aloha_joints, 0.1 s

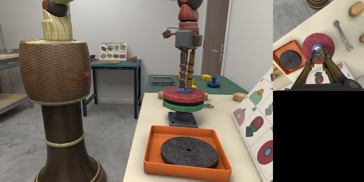R joints 22 58 17 45 0 60 -3, 774 -296 158, -1 1 -100, 33 94 0, 18. Torso joints 383. Camera 800 -1010 324, -27 92 -28, 96 28 0
[0.382, 1.010, 0.297, 0.786, 0.006, 1.050, -0.046, 0.14, 0.383]

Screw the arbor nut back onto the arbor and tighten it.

[0.381, 1.008, 0.297, 0.790, 0.010, 1.046, 0.406, 0.07, 0.383]
